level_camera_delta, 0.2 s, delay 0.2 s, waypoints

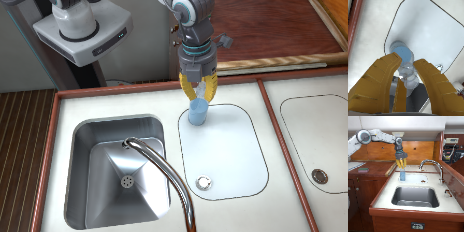R 78 517 390, 16 98 -14, 73 -21 -65, 27. Camera 1526, 1 85 53, 100 -1 0

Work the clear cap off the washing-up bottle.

R502506497491500490474
